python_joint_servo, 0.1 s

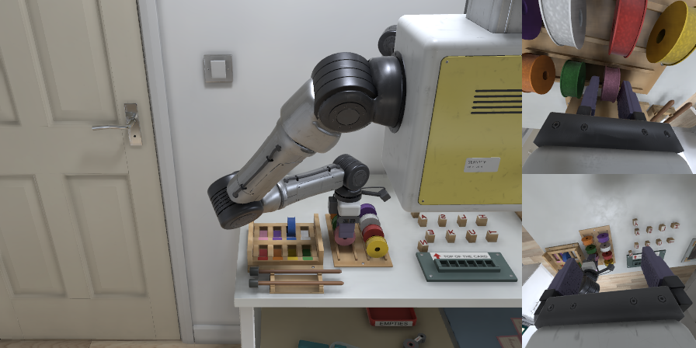R joints 75 9 -75 82 -107 100 -110, 541 32 329, 0 0 -100, 0 -100 0, 94. L joints 22 36 -61 111 36 -90 -30, 346 155 54, 0 0 -100, -100 1 0, 32. Torso joints 587. Base. Camera -732 363 824, 87 1 -49, 1 -100 -1
right.servo_j([1.305, 0.150, -1.312, 1.435, -1.865, 1.744, -1.917])
right.gripper.move(0.094)
left.servo_j([0.382, 0.625, -1.073, 1.944, 0.626, -1.566, -0.515])
left.gripper.move(0.032)
torso.move(0.587)
base.move(0.000, 0.000, 0.000)

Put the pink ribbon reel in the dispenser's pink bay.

left.gripper.move(0.015)
